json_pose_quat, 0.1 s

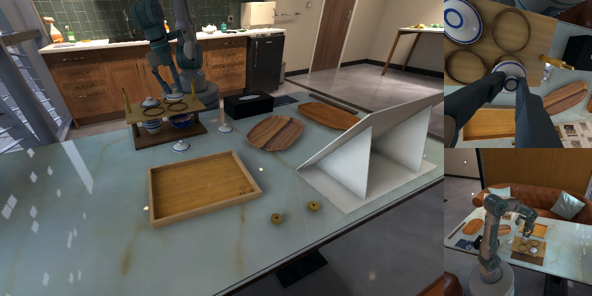R 312 -283 938, 10 19 -98, 48 85 21, 24. Base. Camera 988 -703 1187, -60 57 -56, 71 71 -3
{"arm": {"position": [0.312, -0.283, 0.938], "rotation": [0.025, 0.254, 0.961, 0.103], "gripper": 0.024}, "base": [0.000, 0.000, 0.000]}

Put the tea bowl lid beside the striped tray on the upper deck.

{"arm": {"position": [0.312, -0.282, 0.931], "gripper": 0.000}}
